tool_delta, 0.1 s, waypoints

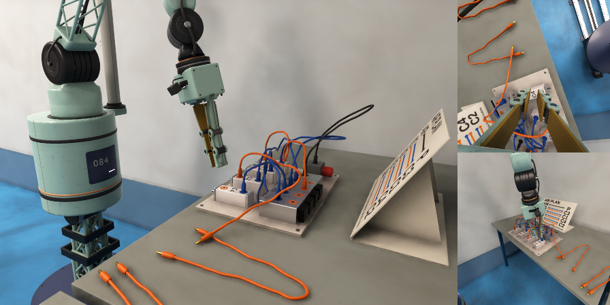R -30 264 837, 24 97 -11, -49 21 84, 20. Base. Camera 1208, 0 29 96, 100 0 0

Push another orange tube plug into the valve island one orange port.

R531452499501534489530 B500500500
